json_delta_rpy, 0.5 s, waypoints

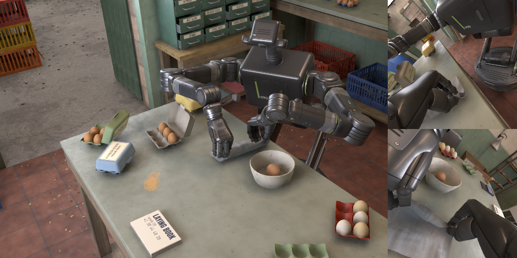R 612 9 36, -1 -1 -100, 63 78 -1, 0, tips 13 36 125, 17 49 125, 5 49 126, -13 47 122, -28 49 109. L 472 94 38, 0 0 -100, 53 85 0, 0, tips 16 -38 124, 23 -50 125, 5 -48 125, -12 -47 122, -28 -49 109. Camera 1728 624 944, -71 -47 -53, -51 85 -8

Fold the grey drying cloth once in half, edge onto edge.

{"right": {"position": {"x": 11.5, "y": 18.7, "z": -9.0}, "rotation": {"roll": 0.3, "pitch": -0.3, "yaw": -0.1}, "thumb": {"thumb_x": 4.5, "thumb_y": 25.7, "thumb_z": -9.8}, "index": {"index_x": 1.9, "index_y": -12.9, "index_z": -5.6}, "middle": {"middle_x": 0.3, "middle_y": -7.3, "middle_z": -3.9}, "ring": {"ring_x": 0.1, "ring_y": -0.4, "ring_z": -0.8}, "little": {"little_x": 0.1, "little_y": 0.0, "little_z": 0.0}}, "left": {"position": {"x": 13.1, "y": 21.5, "z": -11.0}, "rotation": {"roll": 0.2, "pitch": -0.1, "yaw": 0.0}, "thumb": {"thumb_x": 2.0, "thumb_y": -19.8, "thumb_z": -8.5}, "index": {"index_x": -2.8, "index_y": 11.4, "index_z": -5.2}, "middle": {"middle_x": 0.0, "middle_y": 6.2, "middle_z": -3.3}, "ring": {"ring_x": 0.0, "ring_y": 0.1, "ring_z": 0.0}, "little": {"little_x": 0.1, "little_y": 0.0, "little_z": 0.0}}}
